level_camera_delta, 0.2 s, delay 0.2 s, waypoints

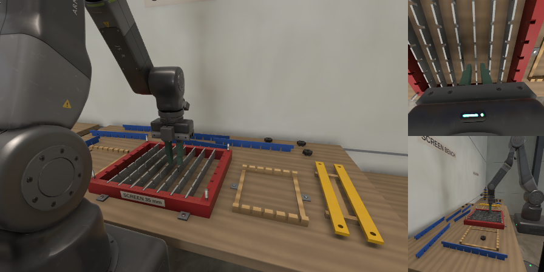R -92 272 515, 0 100 0, 97 0 -25, 20. Base. Camera 345, -1 36 93, 100 2 0

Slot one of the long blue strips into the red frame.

R538476595500433500500 B500500500
